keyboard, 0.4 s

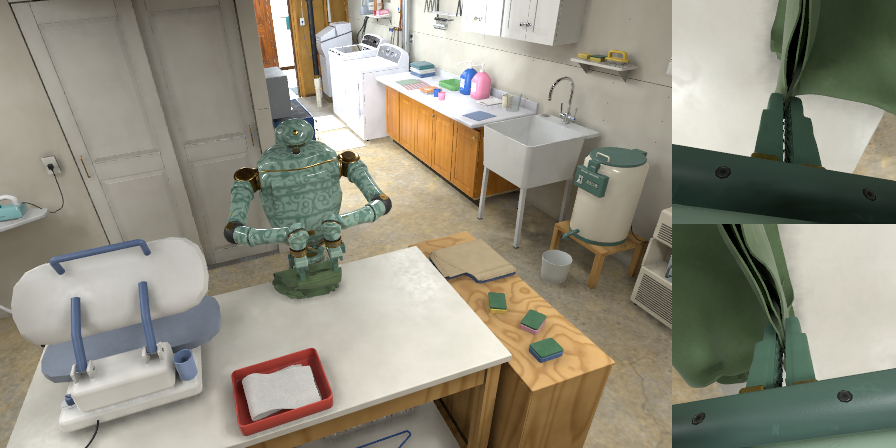R -219 1059 1375, -1 100 1, 22 2 -98, 5. L -85 1055 1419, 0 100 1, -23 -1 97, 4. Base. Camera 1162, -4 51 86, 100 8 0

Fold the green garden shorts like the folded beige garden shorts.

R> d4 f23 s18 i5 j1 x5 L> d3 f22 s20 i5 j1 x4
